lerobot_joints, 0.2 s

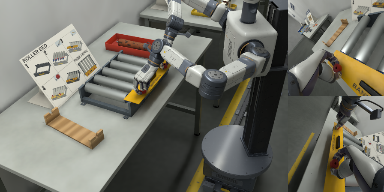R joints 117 30 -105 118 -100 53 -126, 469 9 110, 0 0 -100, 75 66 -1, 26, tips 15 26 124, 24 68 126, 6 67 125, -10 40 66, -22 39 59. L joints 100 44 -90 104 61 -95 89, 594 215 111, 0 0 -100, -86 -52 0, 24, tips 17 -27 124, 23 -66 125, 6 -67 125, -10 -40 65, -22 -39 59. Torso joints 571. Base. Camera 626 1477 1032, -2 -80 -60, -100 7 -5
{"right_j1.pos": 116.5, "right_j2.pos": 30.3, "right_j3.pos": -105.3, "right_j4.pos": 118.3, "right_j5.pos": -99.8, "right_j6.pos": 53.3, "right_j7.pos": -126.1, "right_grip.pos": 27, "right_thumb_x.pos": 14.6, "right_thumb_y.pos": 26.3, "right_thumb_z.pos": 124.3, "right_index_x.pos": 24.2, "right_index_y.pos": 67.8, "right_index_z.pos": 125.7, "right_middle_x.pos": 5.9, "right_middle_y.pos": 66.8, "right_middle_z.pos": 125.1, "right_ring_x.pos": -10.3, "right_ring_y.pos": 40.0, "right_ring_z.pos": 66.0, "right_little_x.pos": -21.6, "right_little_y.pos": 38.6, "right_little_z.pos": 59.2, "left_j1.pos": 99.7, "left_j2.pos": 43.6, "left_j3.pos": -89.8, "left_j4.pos": 104.5, "left_j5.pos": 61.5, "left_j6.pos": -95.1, "left_j7.pos": 89.1, "left_grip.pos": 26, "left_thumb_x.pos": 16.9, "left_thumb_y.pos": -26.9, "left_thumb_z.pos": 123.9, "left_index_x.pos": 23.4, "left_index_y.pos": -66.0, "left_index_z.pos": 124.9, "left_middle_x.pos": 5.9, "left_middle_y.pos": -66.7, "left_middle_z.pos": 124.9, "left_ring_x.pos": -10.0, "left_ring_y.pos": -40.2, "left_ring_z.pos": 65.4, "left_little_x.pos": -21.5, "left_little_y.pos": -39.2, "left_little_z.pos": 59.1, "t1.pos": 571.3, "forward.pos": 0.0, "left.pos": 0.0, "turn_left.pos": 0.0}

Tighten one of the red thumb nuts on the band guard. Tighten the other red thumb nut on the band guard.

{"right_j1.pos": 117.7, "right_j2.pos": 23.8, "right_j3.pos": -104.3, "right_j4.pos": 119.2, "right_j5.pos": -106.2, "right_j6.pos": 68.8, "right_j7.pos": -95.8, "right_grip.pos": 8, "right_thumb_x.pos": 20.5, "right_thumb_y.pos": 69.0, "right_thumb_z.pos": 103.8, "right_index_x.pos": 21.2, "right_index_y.pos": 45.1, "right_index_z.pos": 117.1, "right_middle_x.pos": 4.9, "right_middle_y.pos": 46.9, "right_middle_z.pos": 115.5, "right_ring_x.pos": -10.3, "right_ring_y.pos": 40.5, "right_ring_z.pos": 63.5, "right_little_x.pos": -20.6, "right_little_y.pos": 39.6, "right_little_z.pos": 56.2, "left_j1.pos": 98.4, "left_j2.pos": 50.5, "left_j3.pos": -88.0, "left_j4.pos": 106.9, "left_j5.pos": 64.5, "left_j6.pos": -80.2, "left_j7.pos": 65.0, "left_grip.pos": 8, "left_thumb_x.pos": 21.7, "left_thumb_y.pos": -73.6, "left_thumb_z.pos": 98.4, "left_index_x.pos": 20.3, "left_index_y.pos": -41.1, "left_index_z.pos": 115.1, "left_middle_x.pos": 5.2, "left_middle_y.pos": -43.2, "left_middle_z.pos": 113.1, "left_ring_x.pos": -10.0, "left_ring_y.pos": -40.2, "left_ring_z.pos": 63.0, "left_little_x.pos": -20.9, "left_little_y.pos": -39.2, "left_little_z.pos": 56.5, "t1.pos": 571.0, "forward.pos": -0.1, "left.pos": 0.1, "turn_left.pos": 0.0}
